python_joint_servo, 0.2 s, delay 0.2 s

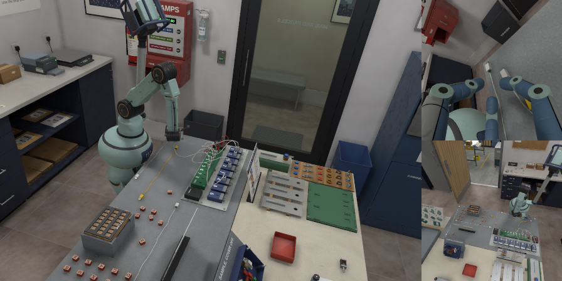R joints 17 32 138 53 64 0, 234 112 976, -27 82 -50, 23 -45 -86, 26, tips 0 -21 146, 18 11 147, -18 11 147. Torso joints 315. Base. Camera 877 -1500 2023, -21 82 -53, 95 29 8
arm.servo_j([0.290, 0.556, 2.406, 0.927, 1.121, 0.006])
arm.gripper.move(0.026)
arm.move_thumb(0.000, -0.021, 0.146)
arm.move_index(0.018, 0.011, 0.147)
arm.move_middle(-0.018, 0.011, 0.147)
torso.move(0.315)
base.move(0.000, 0.000, 0.000)

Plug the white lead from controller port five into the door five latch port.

arm.servo_j([0.285, 0.721, 2.439, 1.092, 1.023, -0.106])
arm.move_thumb(0.000, -0.021, 0.147)
arm.move_index(0.019, 0.011, 0.147)
